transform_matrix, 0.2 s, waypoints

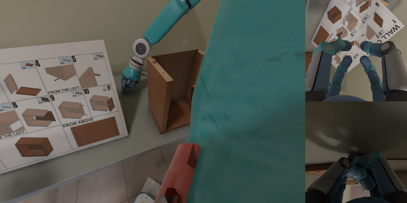R 450 -371 10, 32 35 -88, -12 94 33, 0, tips 0 24 83, -12 0 99, 0 15 127, -6 0 123. L 441 128 341, 38 -44 -82, 76 65 0, 23, tips 0 18 123, 18 0 123, 0 -18 123, -18 0 123. Base. Head -60 45. Camera 117 -70 354, 36 -61 -71, -86 -51 0
right matrix: -0.940 -0.115 0.320 0.450 0.004 0.937 0.350 -0.371 -0.340 0.331 -0.880 0.010; gripper: 0.000; thumb: 0.000 0.024 0.083; index: -0.012 0.000 0.099; middle: 0.000 0.015 0.127; ring: -0.006 0.000 0.123
left matrix: -0.529 0.759 0.380 0.441 0.621 0.651 -0.437 0.128 -0.579 0.005 -0.815 0.341; gripper: 0.023; thumb: 0.000 0.018 0.123; index: 0.018 0.000 0.123; middle: 0.000 -0.018 0.123; ring: -0.018 0.000 0.123
base: 0.000 0.000 0.000
head: -1.040 0.784

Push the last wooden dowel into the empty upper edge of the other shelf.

right matrix: -0.943 -0.114 0.314 0.445 0.002 0.938 0.346 -0.376 -0.334 0.327 -0.884 0.007; gripper: 0.001; thumb: 0.000 0.023 0.084; index: -0.015 0.000 0.095; middle: 0.000 0.005 0.122; ring: 0.001 0.000 0.118
left matrix: -0.529 0.759 0.380 0.441 0.621 0.651 -0.436 0.127 -0.578 0.005 -0.816 0.341; middle: 0.000 -0.019 0.123
base: 0.000 0.000 0.001
head: -1.037 0.784
